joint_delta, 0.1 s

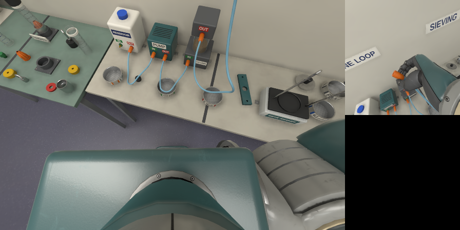R joints 133 54 -92 125 -112 92 -38, 514 -140 568, 68 41 -61, 53 -85 2, 13, tips 15 30 124, 23 59 126, 7 58 125, -10 43 56, -22 42 51. Torso joints 750. Base. Camera 105 -5 643, 31 0 -95, -2 -100 0

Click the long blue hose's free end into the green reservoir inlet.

R499494499497499501502487t502523492i498488496m499490496r500500500l500500500 B505509503
